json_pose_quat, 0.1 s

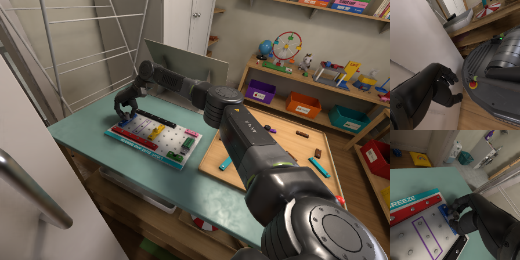R 701 -288 798, 1 0 -100, 66 75 1, 10, tips 16 33 123, 31 56 124, 6 61 125, -10 43 56, -22 42 51. L 22 255 439, 5 -17 -98, -84 53 -13, 31, tips 15 -23 124, 21 -70 126, 4 -70 125, -12 -71 122, -28 -73 109. Base. Head -45 34. Camera 150 -62 1246, 47 -59 -66, -69 -71 14
{"right": {"position": [0.701, -0.288, 0.798], "rotation": [0.006, 0.350, 0.937, 0.003], "gripper": 0.010, "thumb": [0.016, 0.033, 0.123], "index": [0.031, 0.056, 0.124], "middle": [0.006, 0.061, 0.125], "ring": [-0.010, 0.043, 0.056], "little": [-0.022, 0.042, 0.051]}, "left": {"position": [0.022, 0.255, 0.439], "rotation": [0.019, 0.478, -0.874, 0.085], "gripper": 0.031, "thumb": [0.015, -0.023, 0.124], "index": [0.021, -0.070, 0.126], "middle": [0.004, -0.070, 0.125], "ring": [-0.012, -0.071, 0.122], "little": [-0.028, -0.073, 0.109]}, "base": [0.000, 0.000, 0.000], "head": [-0.785, 0.594]}

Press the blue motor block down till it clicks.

{"right": {"position": [0.699, -0.288, 0.782], "rotation": [0.001, 0.349, 0.937, -0.001], "gripper": 0.000, "thumb": [0.022, 0.077, 0.097], "index": [0.021, 0.040, 0.117], "middle": [0.005, 0.036, 0.112], "ring": [-0.010, 0.044, 0.055], "little": [-0.021, 0.041, 0.052]}, "left": {"position": [0.023, 0.255, 0.439], "rotation": [0.020, 0.478, -0.874, 0.084]}}
